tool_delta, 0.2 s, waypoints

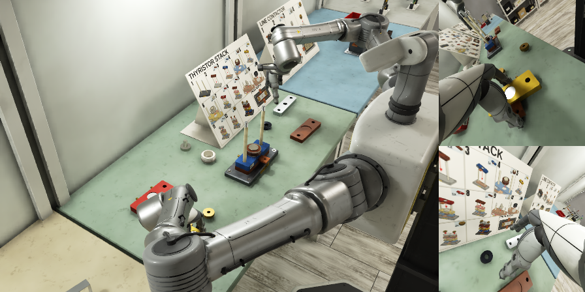R 196 832 1384, 0 100 0, -8 0 100, 98, tips 9 -7 134, 25 104 137, 7 109 135, -11 43 71. L -83 970 796, 0 100 0, -52 0 -85, 87, tips 10 0 135, 25 -105 137, 7 -103 135, -11 -44 70. Base. Camera 987, 0 62 79, 100 0 0

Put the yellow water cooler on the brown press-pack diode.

R500500500500500500501t500499500i500505498m500500500 L500501502500500500513t499508498i501494496m500495500r500501503 B500500500
